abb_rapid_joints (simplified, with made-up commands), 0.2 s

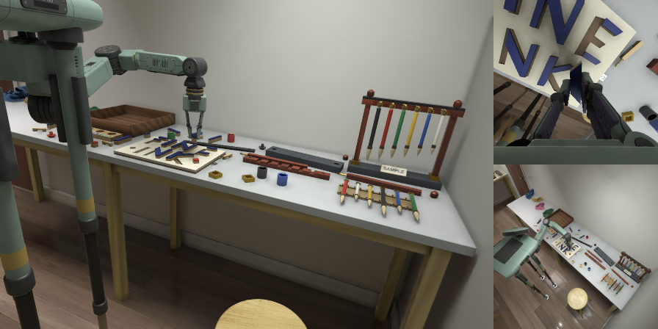R joints -8 108 82 113 70 89 -122, 501 -341 916, 1 0 -100, 28 -96 1, 17. Torso joints 617. Base. Camera -609 -654 1243, 93 8 -36, 12 -99 8
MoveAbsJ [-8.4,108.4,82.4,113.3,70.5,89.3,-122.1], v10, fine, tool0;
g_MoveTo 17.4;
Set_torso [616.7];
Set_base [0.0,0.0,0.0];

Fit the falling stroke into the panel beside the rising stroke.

MoveAbsJ [-11.1,109.5,80.9,120.9,68.8,87.8,-136.4], v200, fine, tool0;
g_MoveTo 0.0;
Set_base [0.2,-0.1,0.0];
